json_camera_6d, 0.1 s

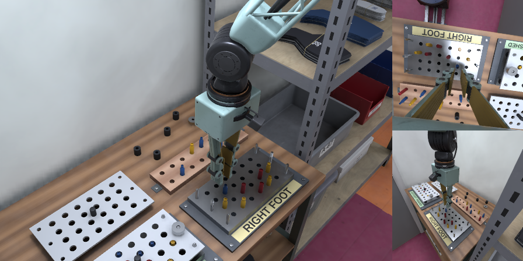R 62 101 991, -2 73 68, -71 47 -52, 19. Base. Camera 1688, 1 -74 -68
{"arm": {"position": [0.062, 0.101, 0.991], "rotation": [0.701, 0.492, -0.516, -0.713, 0.467, -0.523], "gripper": 0.019}, "base": [0.000, 0.000, 0.000]}

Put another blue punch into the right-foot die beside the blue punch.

{"arm": {"position": [0.022, 0.080, 1.005], "rotation": [0.701, 0.490, -0.518, -0.713, 0.467, -0.523], "gripper": 0.020}, "base": [0.000, 0.000, 0.000]}
